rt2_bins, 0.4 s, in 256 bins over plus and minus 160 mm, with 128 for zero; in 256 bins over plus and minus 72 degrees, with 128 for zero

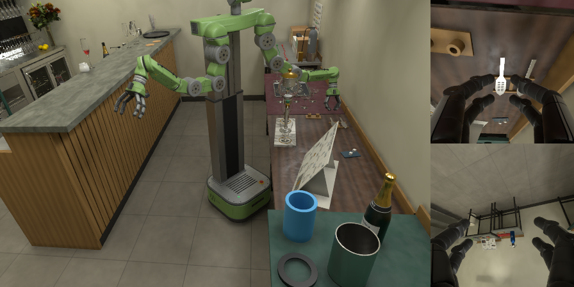R 158 -813 476, 26 -66 -71, 93 38 0, 99, tips 19 -58 147, 18 58 147, -18 58 147, -18 -58 147. L 409 579 90, 31 -30 -90, 69 72 0, 24, tips 19 20 147, 18 -20 147, -18 -20 147, -18 20 147. Base. Camera 1365 -1206 1022, -68 50 -53, 62 78 -7

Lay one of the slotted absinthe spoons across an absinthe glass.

0 128 128 128 128 128 128 53 128 128 128 128 128 128 128 128 128 128 128 128 146 111 112 129 130 125 208 128 128 128 128 128 128 128 128 128 128 128 128 128 128 128
